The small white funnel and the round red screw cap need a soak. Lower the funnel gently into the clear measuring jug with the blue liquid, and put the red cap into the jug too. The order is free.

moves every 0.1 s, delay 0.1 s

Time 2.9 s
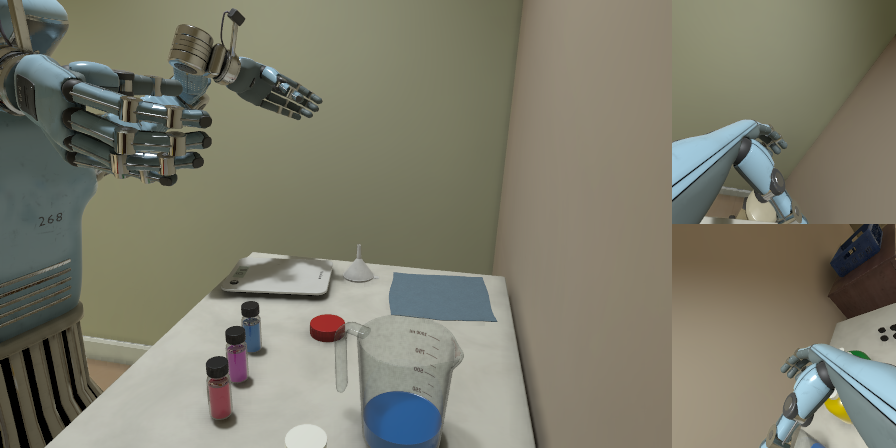C519 R463510372590510543541520411108t516523626i525655627m507655627r489656622l472656603e375508323 L486521516585544473478483404108t516477626i525345627m507345627r489344622l472344603e412524553

hold
Li499500500m500502500
Li497500500m499522502r500512503l500503502
Li494500500m498556491r499548501l502530515
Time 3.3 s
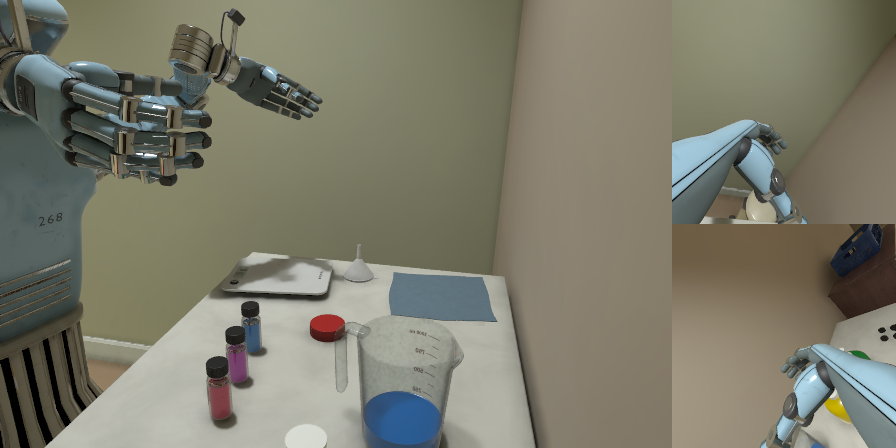C519 R463510372590510543541520411108t516523626i525655627m507655627r489656622l472656603e375508323 L486521516585544473478483404108t516477626i524345627m506351628r489347623l472345604e412524553

Li493500500m500572471r500579478l507571508
Lm502559455r501575450l509587472
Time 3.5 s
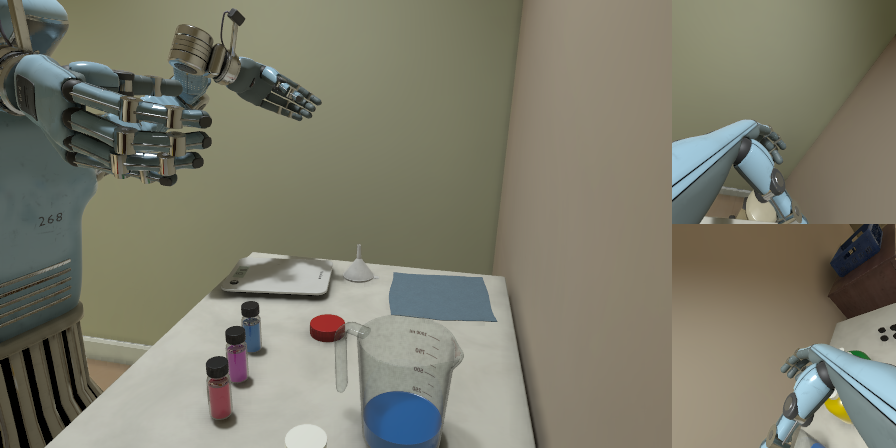C519 R463510372590510543541520411108t516523626i525655627m507655627r489656622l472656603e375508323 L486521516585544473478483404095t516477626i520345627m505386624r488377626l473363614e412524553

Li497500500r502542453l504559448
Lr501513472l502522458
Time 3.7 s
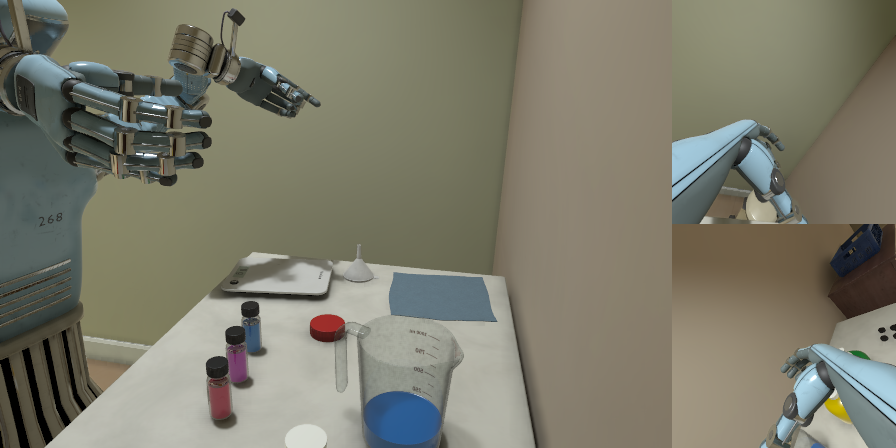C519 R463510372590510543541520411108t516523626i525655627m507655627r489656622l472656603e375508323 L486521516585544473478483404076t516478627i517345627m507426592r489432589l479431598e412524553

Lm500503494r501502492l501503482
Lm500501498l502500497
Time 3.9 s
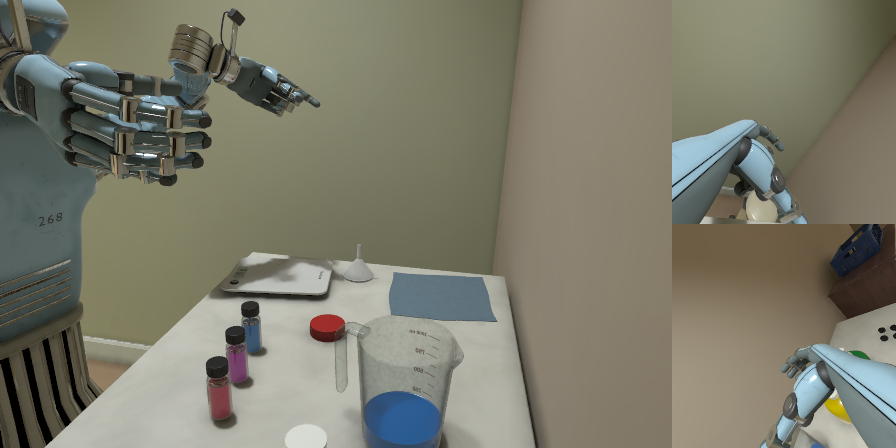C519 R463510372590510543541520411108t516523626i525655627m507655627r489656622l472656603e375508323 L486521516585544473478483404073t516477627i516345627m507430583r490436574l479439569e412524553

Lr501500498l502500497
L500501500500501501500l501500497
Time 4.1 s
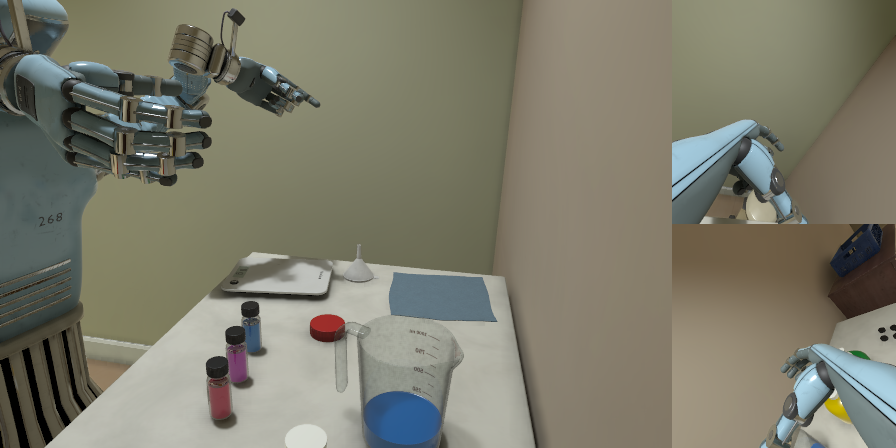C519 R463510372590510543541520411108t516523626i525655627m507655627r489656622l472656603e375508323 L486521516585544473478483404073t516477626i516345627m507431582r490437573l479439568e412524553

L502505501502502503500r500500499
L505511502503505506500l501500497e497508502
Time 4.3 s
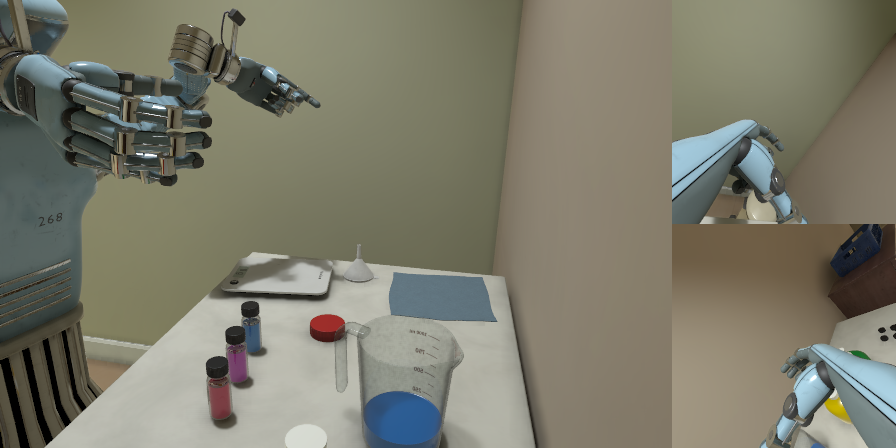C519 R463510372590510543541520411108t516523626i525655627m507655627r489656622l472656603e375508323 L486522516585545472478483404073t516477626i516345627m507431582r491437572l480439566e412524553

L508518502505509509500e496515503
L511524501506512511500e494520505
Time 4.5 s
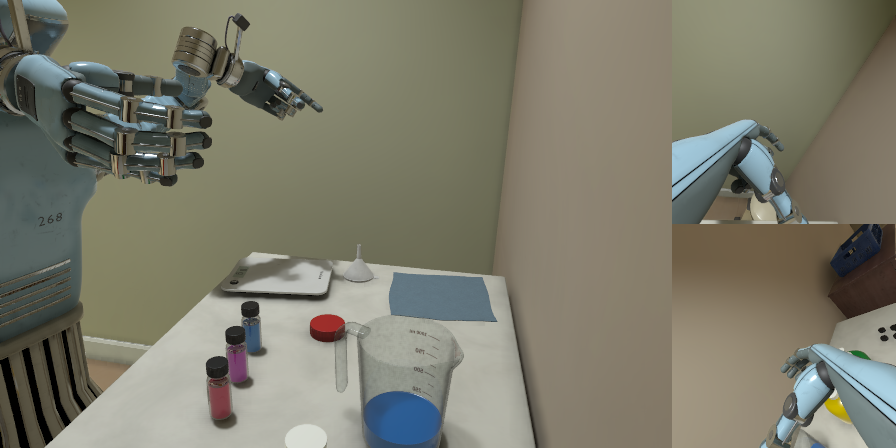C519 R463510372590510543541520411108t516523626i525655627m507655627r489656622l472656603e375508323 L488527516579553469472485405073t516477626i516345627m507431582r491437571l480439564e411527554

L513531500507515513500l500500499e493522504
L514538498508519515500e493529504
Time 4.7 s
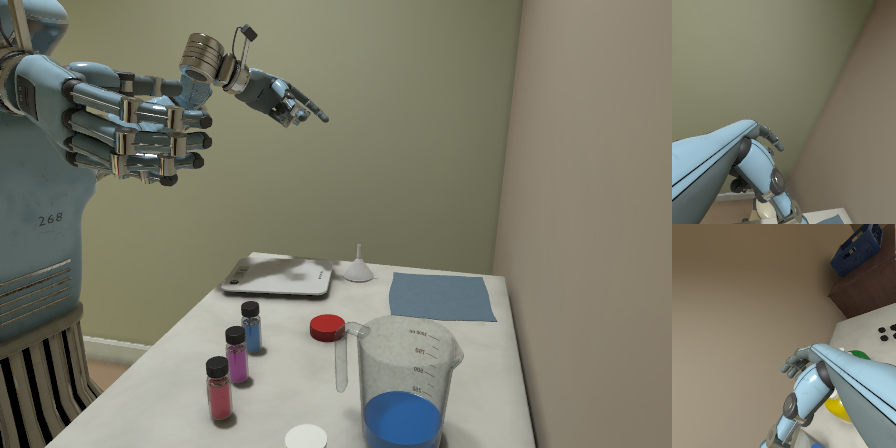C519 R463510372590510543541520411108t516523626i525655627m507655627r489656622l472656603e375508323 L490532516572559465466486407073t516477626i516345627m507431582r491437571l480439564e410529554

L515544494508523516500e494534503
L515549489508527515500l501500499e494538501
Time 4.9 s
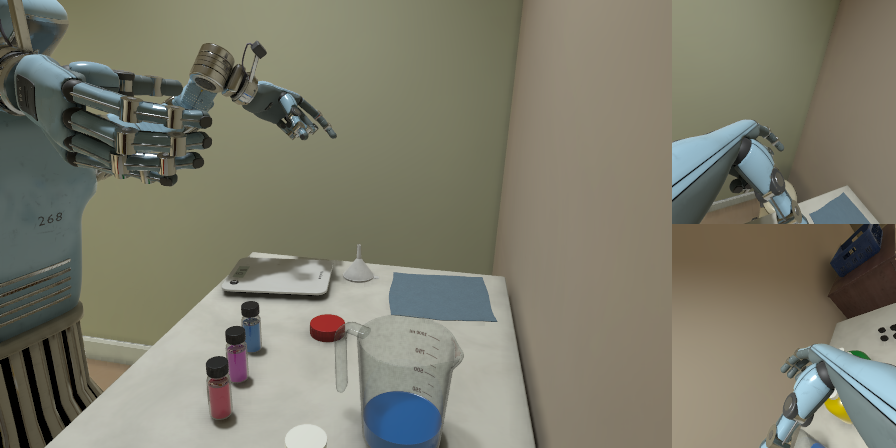C519 R463510372590510543541520411108t516523626i525655627m507655627r489656622l472656603e375508323 L492541515559569459454487412073t516477626i516345627m507431582r491437571l479439564e409535555

L515553482508530513500e497542499
R499499500 L515555474508533510500e499545495
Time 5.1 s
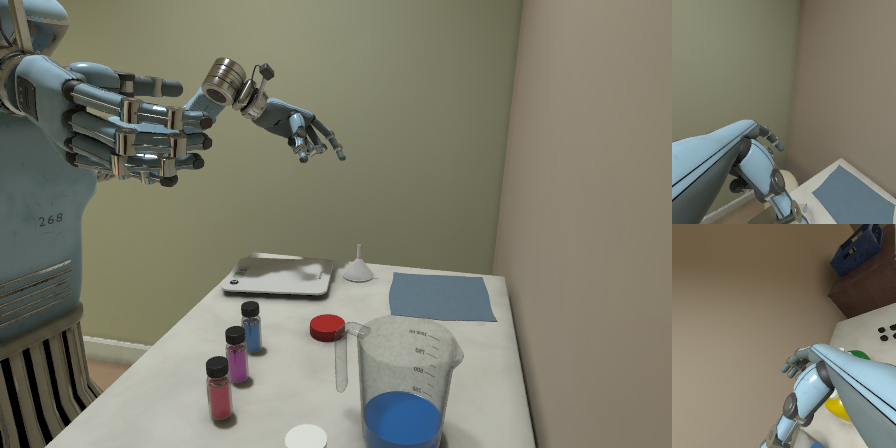C519 R463510372590510543541520411108t516523626i525655627m507655627r489656622l472656603e375508323 L495552512542578453438487423073t516477626i516345627m507431582r491437571l479439563e408543555

L514555466508536507500e502548491
L512553458507537504500e503548489
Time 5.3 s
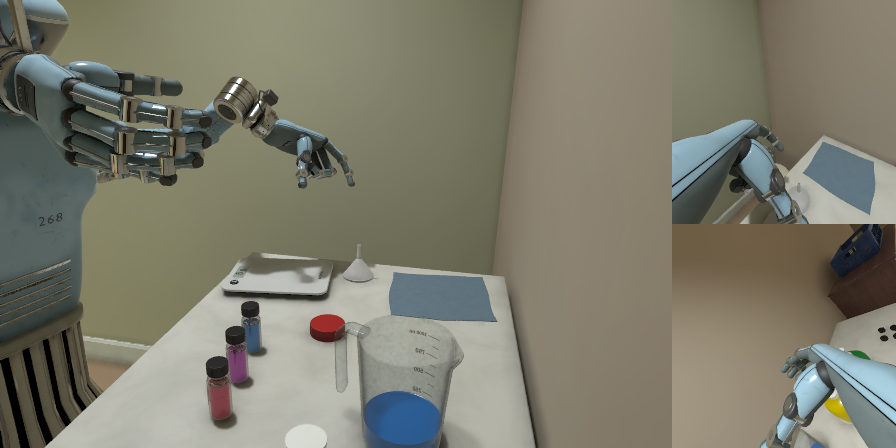C519 R463510372590510543541520411108t516523626i525655627m507655627r489656622l472656603e375508323 L497565505523583449421486440073t516477626i516345627m507431582r491437571l479439563e408553554

L509549451506537500500e506546485
L507543447505535497500e508543483
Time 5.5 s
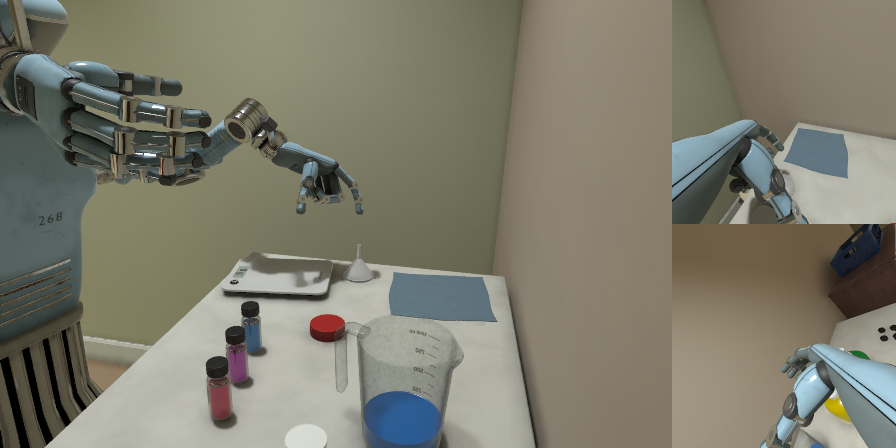C519 R463510372590510543541520411108t516523626i525655627m507655627r489656622l472656603e375508323 L499579493504587450405487470073t516477626i516345627m507431582r491437571l479439563e410567550

L504536445504533494500e509540480
L502529445503530492500e509536480
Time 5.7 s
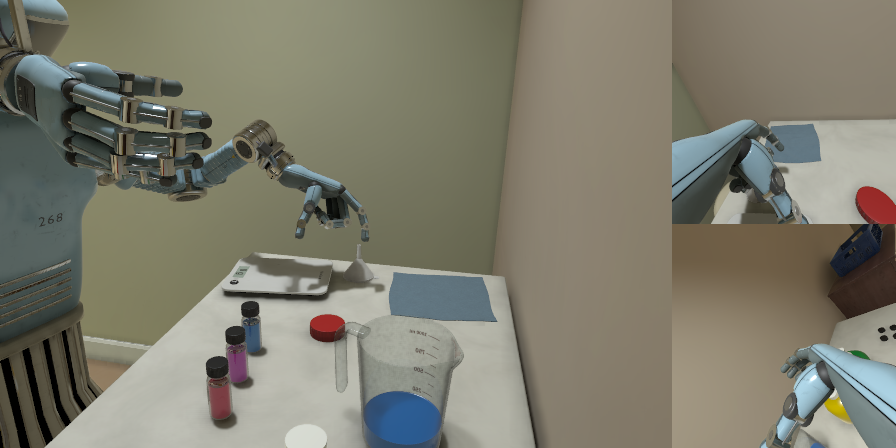C519 R463510372590510543541520411108t516523626i525655627m507655627r489656622l472656603e375507323 L500587481495588453401491494073t516477626i516345627m507431582r491437571l479439563e412576546

L500523448502526491500e509530481
L498517454501522491500e507525483
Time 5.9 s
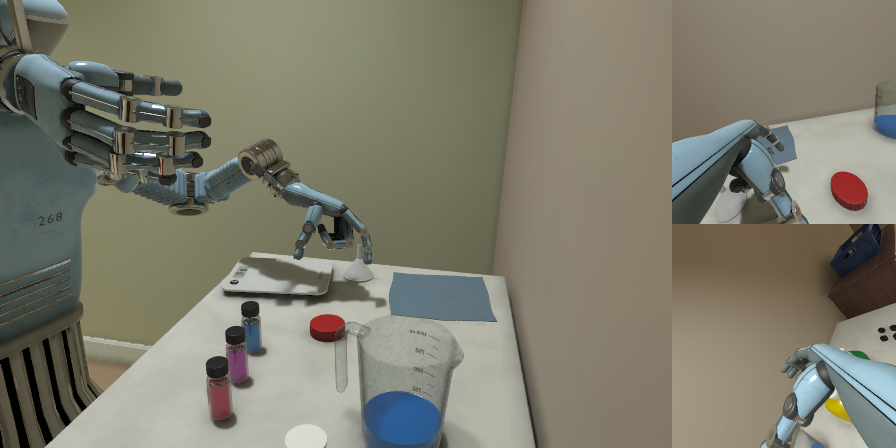C519 R463510372590510543541520411108t516523626i525655627m507655627r489656622l472656603e375507323 L500592472492589456401496510073t516477626i516345627m507431582r491437571l479439563e413579544

L497511463500517492500e505519485
L497507474500512494500e503514489
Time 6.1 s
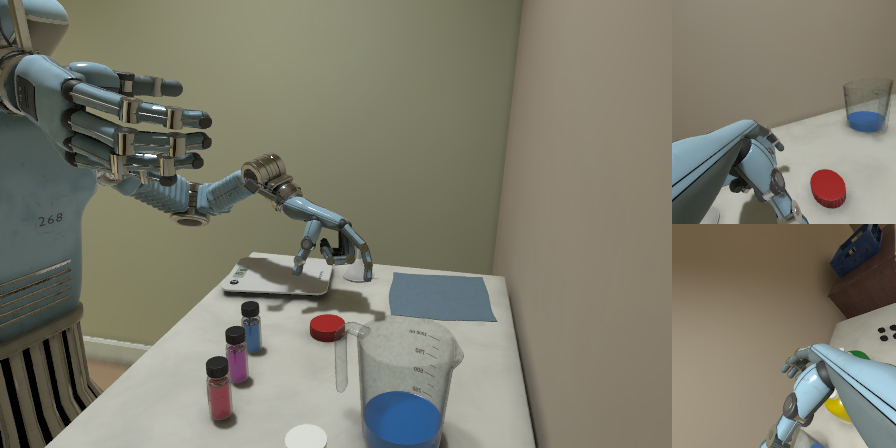C519 R463510372590510543541520411108t516523626i525655627m507655627r489656622l472656603e375508323 L499595463491590458403502525073t516477626i516345627m507431582r491437571l479439563e415585540

L498504485500507496500
L499501494
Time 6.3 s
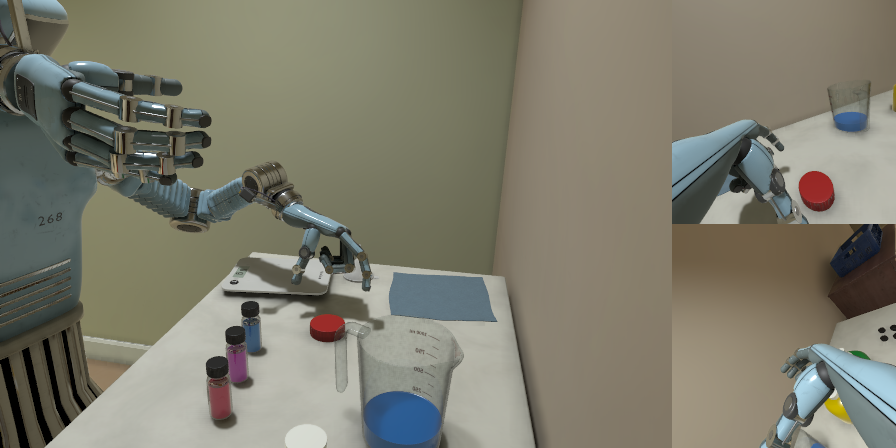C519 R463510372590510543541520411108t516523626i525655627m507655627r489656622l472656603e375507323 L499596458492591459406506532073t516477626i516345627m507431582r491437571l479439563e416588537

hold
hold
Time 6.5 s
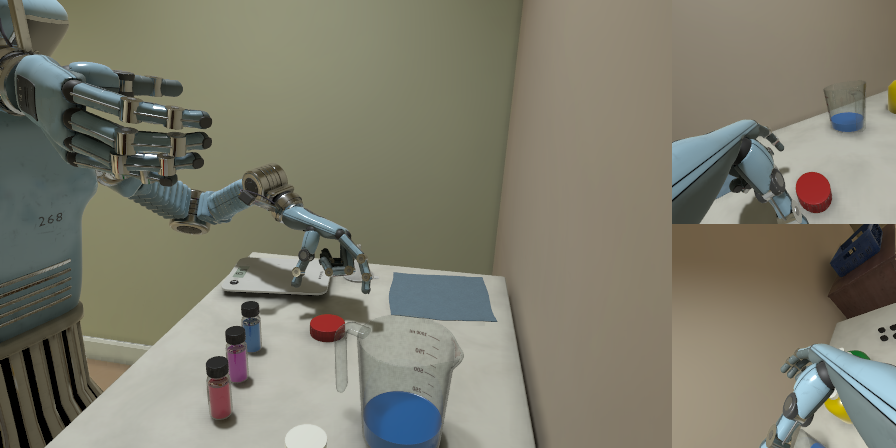C519 R463510372590510543541520411108t516523626i525655627m507655627r489656622l472656603e375508323 L499596457492591459406507533073t516477626i516345627m507431582r491437571l479439563e416588537

L500500500
Lt500495500i500506500
L500502498t500491502i500512500
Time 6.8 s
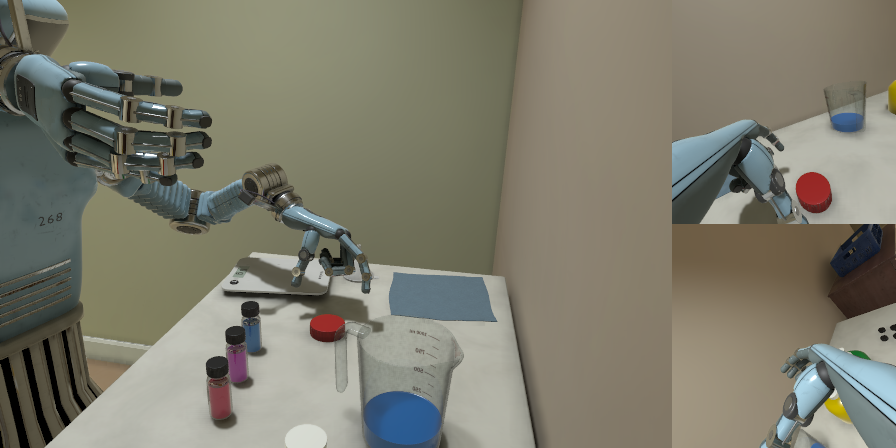C519 R463510372590510543541520411108t516523626i525655627m507655627r489656622l472656603e375508323 L499597457492591458406507533073t516477626i516345627m507431582r491437571l479439563e416588537

L499504496t500490501i500512500
L499507494t500490500i500512500
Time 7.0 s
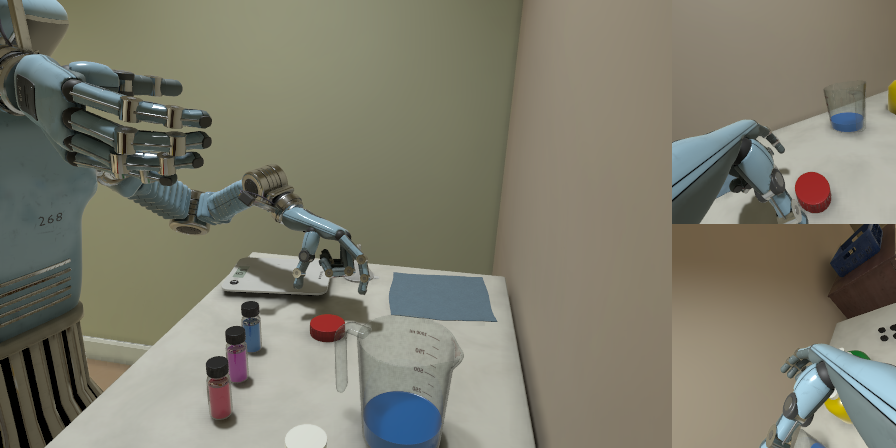C519 R463510372590510543541520411108t516523626i525655627m507655627r489656622l472656603e375508323 L499598457492591458406507533060t516469628i516356627m507431582r491437571l479439563e416589536

L499509492t500488500i500512500
L499511490i500505500
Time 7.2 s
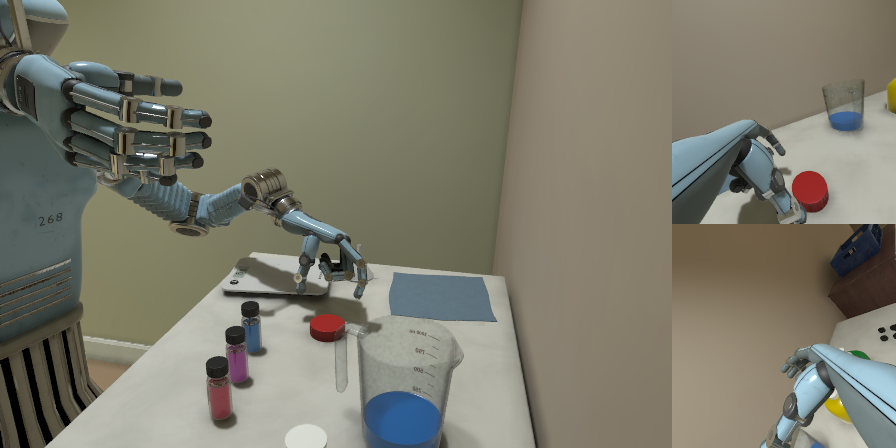C519 R463510372590510543541520411108t516523626i525655627m507655627r489656622l472656603e375508323 L499600455492591458406507533050t516464629i516363627m507431582r491437571l479439563e416590535

L499512490i500505500
L499512491t500495498
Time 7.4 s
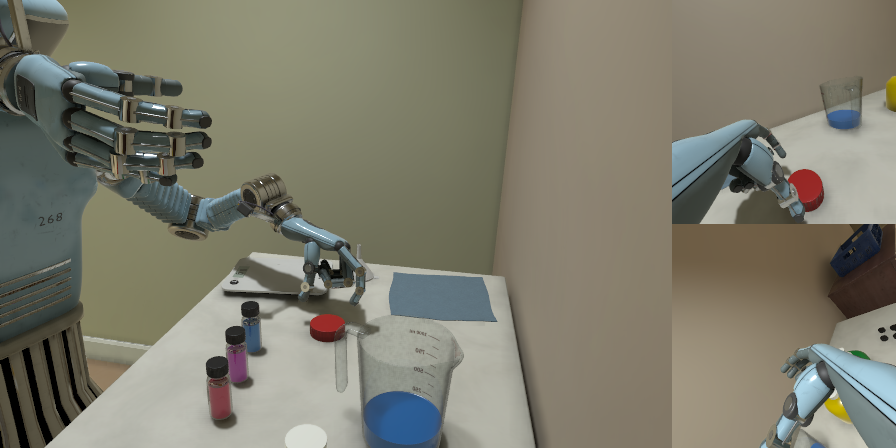C519 R463510372590510543541520411108t516523626i525655627m507655627r489656622l472656603e375508323 L498602453492591458406507533044t516459628i516365627m507431582r491437571l479439563e416592534

L499512493t500497500
L499511494t500499500
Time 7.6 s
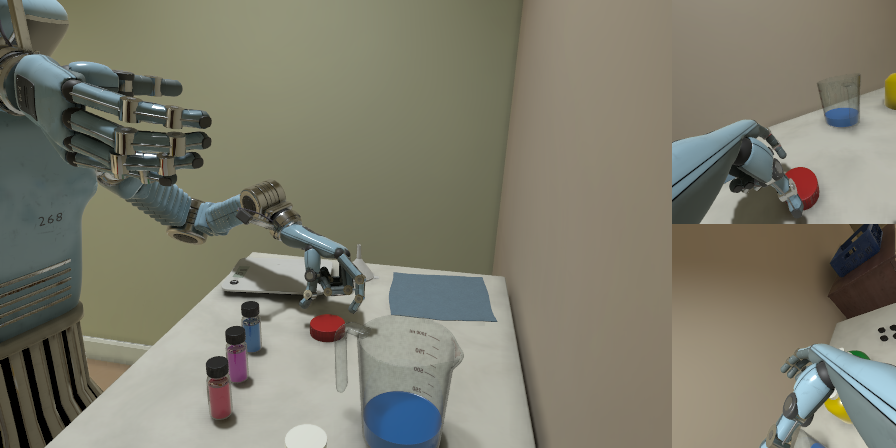C519 R463510372590510543541520411108t516523626i525655627m507655627r489656622l472656603e375508323 L498605451492591458406507533041t516457628i516368627m507431582r491437571l479439563e416594533

L499510495t500498500i500504500m500501498r500500499l501500498
L499510495t500497500i500501500m500501500r500501500l501500500
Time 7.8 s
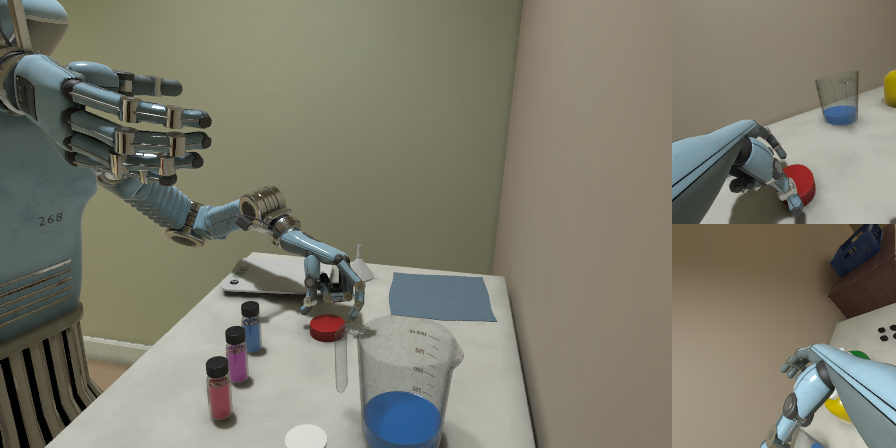C519 R463510372590510543541520411108t516523626i525655627m507655627r489656622l472656603e375508323 L498607450492591458406507533041t516457628i516368627m507431582r491437571l479439563e415594532

L499510496t500498500i500503500m500501499r500500499l501500499
L499509498t500498500i500498500m500500501r500500501l500500501
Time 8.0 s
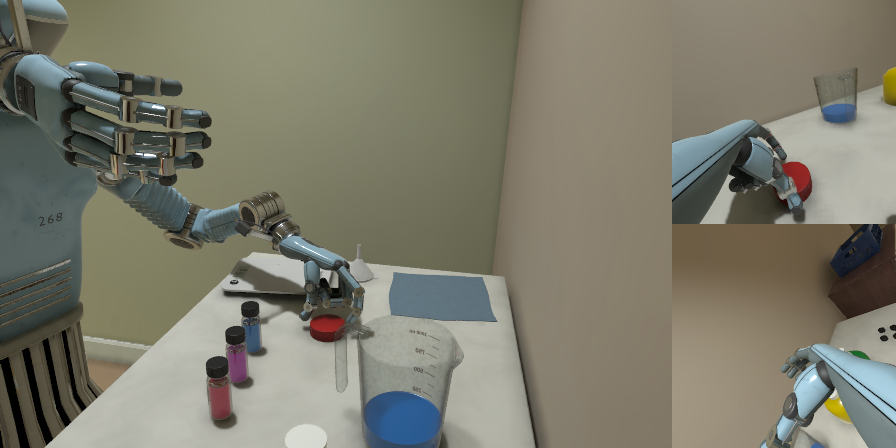C519 R463510372590510543541520411108t516523626i525655627m507655627r489656622l472656603e375508323 L498610449492591458406507533038t517455628i516370627m507431582r491437571l480440562e415596531

L499506499
L500503499
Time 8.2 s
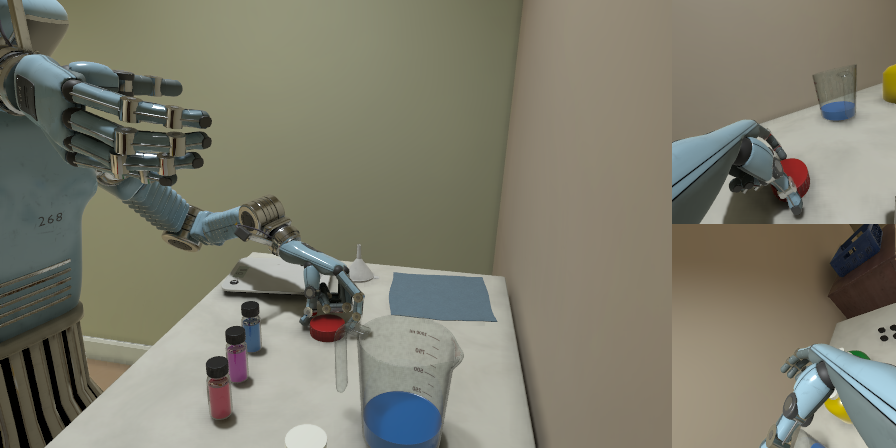C519 R463510372590510543541520411108t516523626i525655627m507655627r489656622l472656603e375508323 L498611449492591458406507533038t517454628i516369627m507431582r491437571l479439563e414596530

Ll501500500
Lm500500499
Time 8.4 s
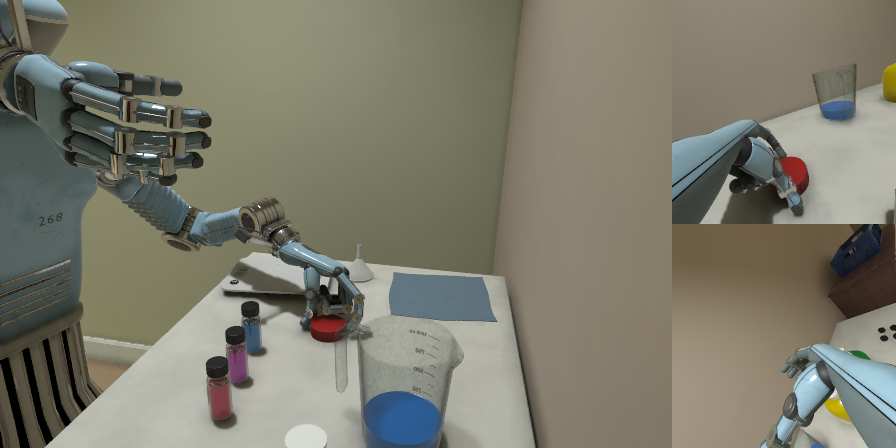C519 R463510372590510543541520411108t516523626i525655627m507655627r489656622l472656603e375508323 L498611448492591458406507533038t517454628i516368627m507431582r491437572l479439563e414597530

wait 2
Lt499495500i500505500
hold
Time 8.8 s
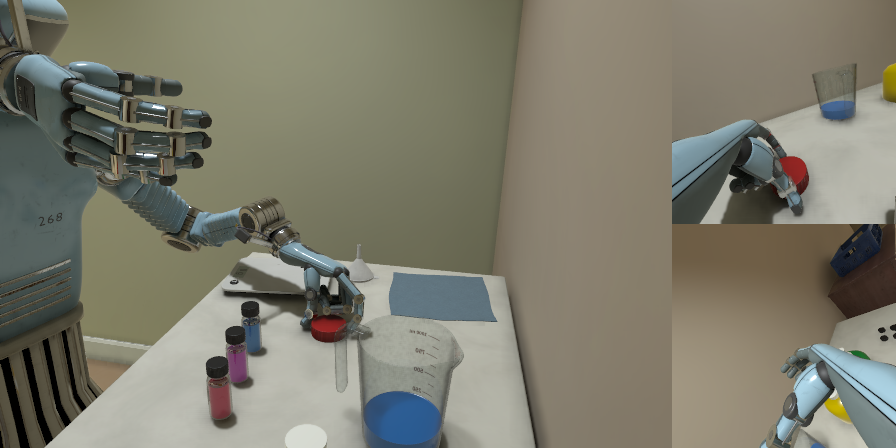C519 R463510372590510543541520411108t516523626i525655627m507655627r489656622l472656603e375508323 L498611448492591458406507533037t517453628i516369627m507430582r491437572l480439563e414597530

Lt500495500i500505500
Lt500499500i500501500m500501500
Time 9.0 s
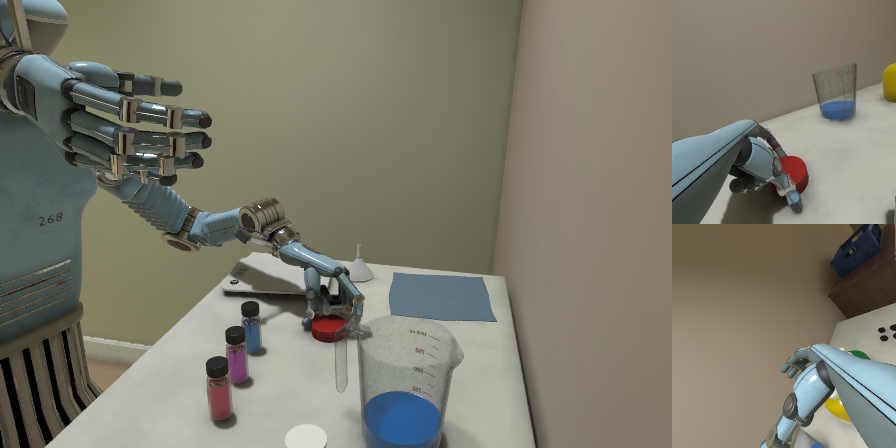C519 R463510372590510543541520411108t516523626i525655627m507655627r489656622l472656603e375508323 L498611448492591458406507533033t516450628i516371627m507430582r491437572l480439563e414597530

Lt500498500i500504500m500501497r499500497l500500497
Lm500501496r500501496l501500496
L499495500i500505500
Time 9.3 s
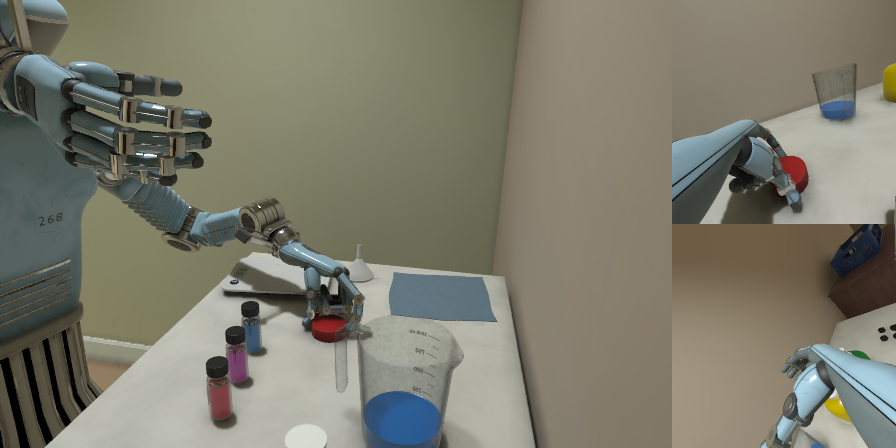C519 R463510372590510543541520411108t516523626i525655627m507655627r489656622l472656603e375508323 L498611448492591458406507533033t516450628i516371627m507430581r491437570l479439561e414597530

L498487500t500497500m500501496r500500496l501500497e503499500
L499476494500502499500r500500496l501500497
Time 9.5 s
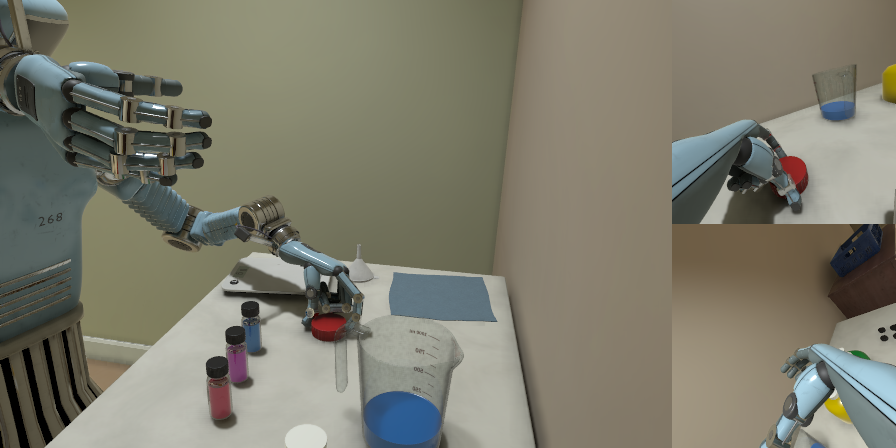C519 R463510372590510543541520411108t516523626i525655627m507655627r489656622l472656603e375508323 L498610448492591459406507533033t516450628i516372627m507430580r491438568l480439559e414596530

L503466485501504499500
L508460476503505498500m501501496r499499497l500500497
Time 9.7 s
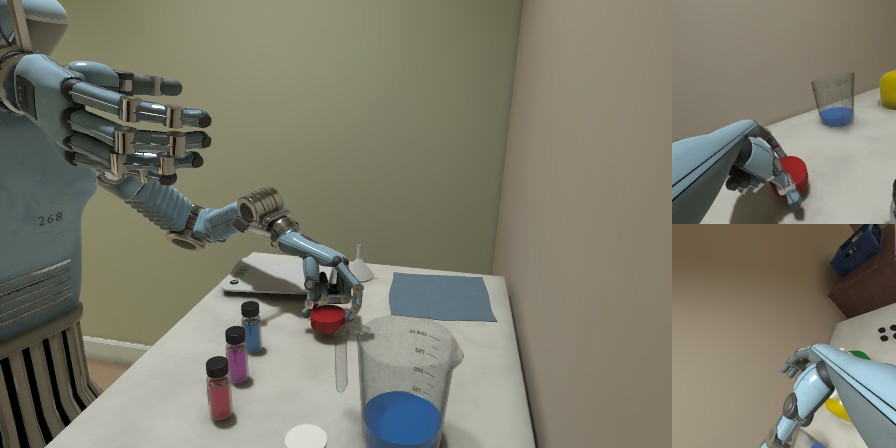C519 R463510372590510543541520411108t516523626i525655627m507655627r489656622l472656603e375508323 L498604447492591459407508535032t517450628i516372627m506431579r491438565l480439557e416596530

L511460469504506497500e553484486
L514460465504508497500e555481480
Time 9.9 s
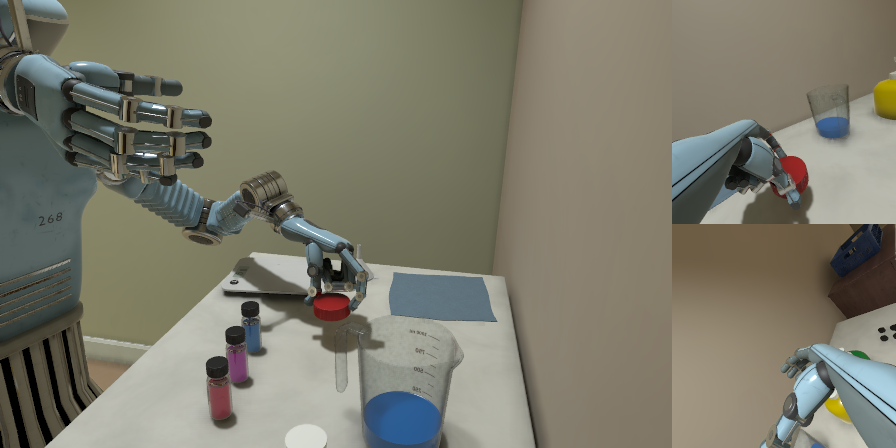C519 R463510372590510543541520411108t516523626i525655627m507655627r489656622l472656603e375508323 L500595441492592461408508539032t517450628i516372627m507431578r491438564l479439556e426592529

L515460464504508497500e554477476
L515460463504508496500t499498500m500501496r500499499l501499499e550475474
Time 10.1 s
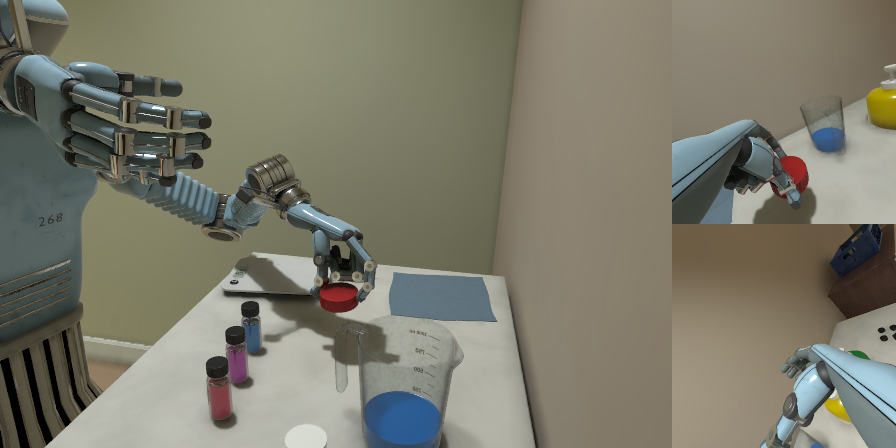C519 R463510372590510543541520411108t516523626i525655627m507655627r489656622l472656603e375508323 L503587433492593465411509545032t517450628i516372627m507431578r490437563l479439555e438588525

L514462462503508495500e545475470
L515466459504508494500e541476466
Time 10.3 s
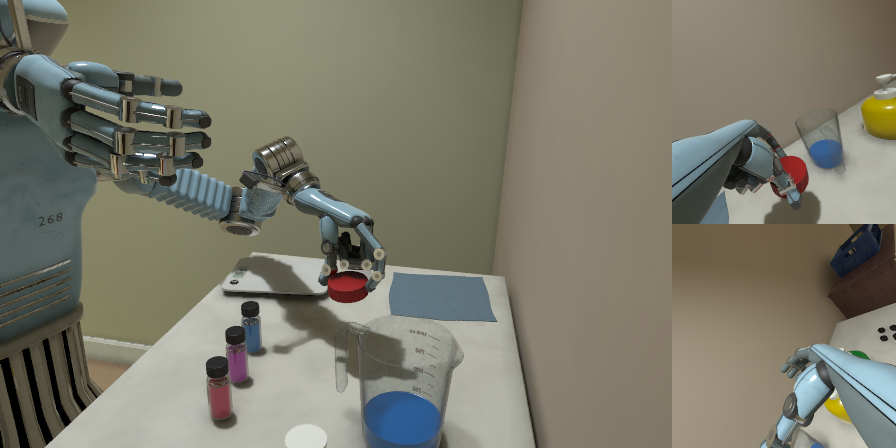C519 R463510372590510543541520411108t516523626i525655627m507655627r489656622l472656603e375508323 L506579425492595469414510550032t517450628i516372627m507431577r491437563l479438555e449582519

L516471456505509493500t498498500m501501496e537477462
L517478453506509491500e531480459
